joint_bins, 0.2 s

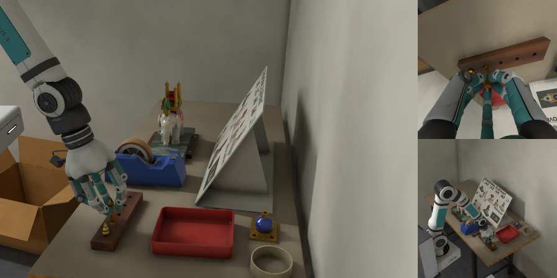R joints 16 8 142 0 10 -24, 457 -110 75, 33 -9 -94, 94 16 31, 19, tips 0 -17 147, 16 -6 147, 11 15 147, -10 14 147, -17 -5 147. Torso joints 610. Camera 623 -812 547, 6 91 -41, 100 -6 1

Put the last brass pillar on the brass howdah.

128 128 128 128 128 128 17 128 131 128 125 129 128 126 126 128 130 126 128 131 129 128 128
